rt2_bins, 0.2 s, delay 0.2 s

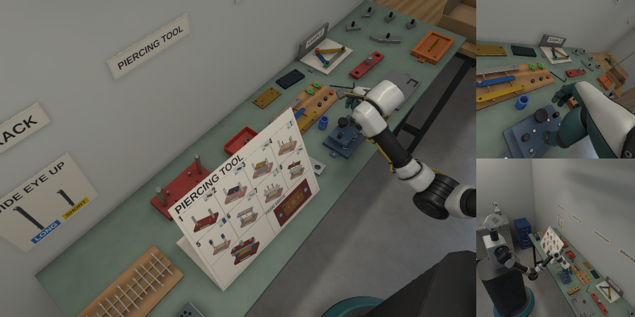R 533 -420 119, 11 -1 -99, 45 -89 6, 57, tips 15 11 125, 24 82 125, 6 83 126, -10 40 66, -21 39 60. Base. Camera 384 379 917, 35 -46 -82, -81 -58 -2

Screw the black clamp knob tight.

0 101 130 142 123 92 116 105 128 128 128 128 128 128 128 128 128 128 128 128 128 128 128 128 128 128
